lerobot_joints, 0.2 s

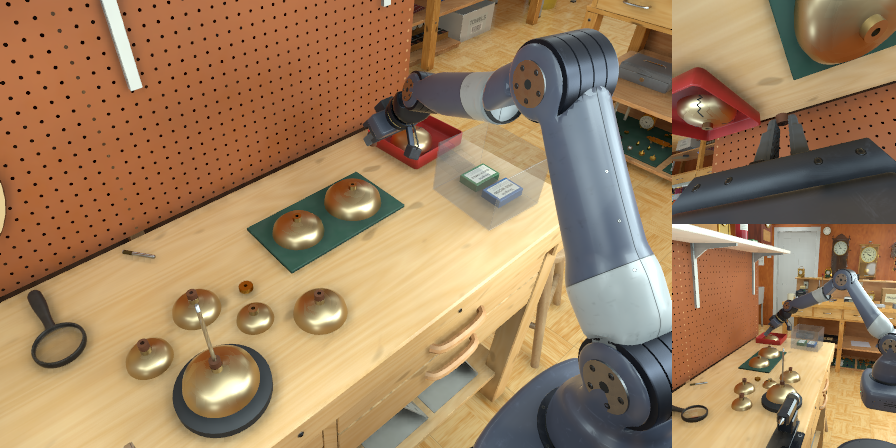R joints 17 48 66 19 28 -28, 727 -174 98, 65 -5 -76, 6 100 -1, 15. Torso joints 411. Base. Camera 29 487 715, 58 -46 -67, -63 -77 -2
{"j1.pos": 17.4, "j2.pos": 48.2, "j3.pos": 65.6, "j4.pos": 18.6, "j5.pos": 27.9, "j6.pos": -27.6, "grip.pos": 14, "t1.pos": 411.3, "forward.pos": 0.0, "left.pos": 0.0, "turn_left.pos": 0.0}

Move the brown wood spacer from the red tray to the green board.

{"j1.pos": 16.6, "j2.pos": 46.8, "j3.pos": 67.8, "j4.pos": 28.4, "j5.pos": 30.3, "j6.pos": -42.7, "grip.pos": 0, "t1.pos": 411.3, "forward.pos": 0.0, "left.pos": 0.0, "turn_left.pos": 0.0}
